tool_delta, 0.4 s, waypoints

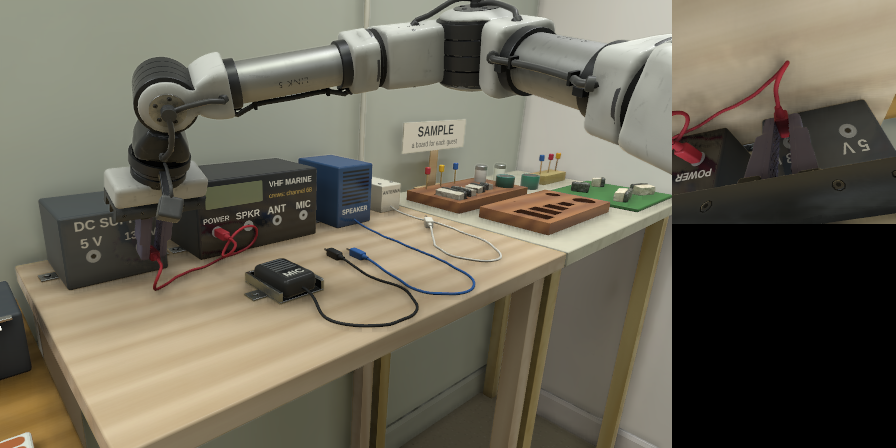R -244 224 608, -27 91 33, -77 1 -64, 12. Camera 277, 1 29 96, 100 -3 0

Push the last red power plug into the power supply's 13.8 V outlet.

R498499501499500500488
